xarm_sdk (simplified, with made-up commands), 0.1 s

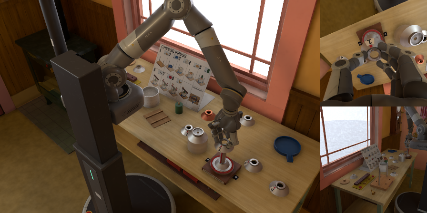R 297 -444 206, 2 4 -100, 39 92 4, 36, tips 0 -29 176, 30 19 177, 0 31 179, -30 20 177. Base. Camera -563 -915 1219, 54 55 -64, 68 -73 -5
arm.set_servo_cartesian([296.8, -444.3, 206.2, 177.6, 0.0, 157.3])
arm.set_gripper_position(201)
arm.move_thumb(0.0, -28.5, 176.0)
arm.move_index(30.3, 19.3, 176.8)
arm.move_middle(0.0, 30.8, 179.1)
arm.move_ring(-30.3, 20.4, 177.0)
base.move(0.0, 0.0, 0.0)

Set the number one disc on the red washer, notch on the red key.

arm.set_servo_cartesian([295.9, -445.4, 183.2, 177.6, 0.0, 156.8])
arm.set_gripper_position(117)
arm.move_thumb(0.0, -21.4, 174.0)
arm.move_index(30.3, 20.0, 176.9)
arm.move_middle(0.0, 18.5, 175.9)
arm.move_ring(-30.3, 20.3, 177.1)
